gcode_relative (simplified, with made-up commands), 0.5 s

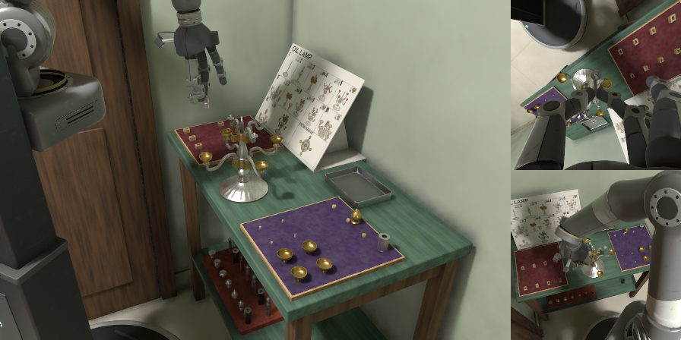R 453 -132 269, 3 -10 -99, 97 25 0, 0, tips 0 -14 175, 30 95 176, 0 10 178, -30 95 176. Base. Camera -516 -772 712, 77 38 -51, 44 -90 -1

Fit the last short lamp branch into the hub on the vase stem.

G91 G1 X-26.2 Y-34.2 Z3.9 A0.0 B-0.1 C18.9 S0.0
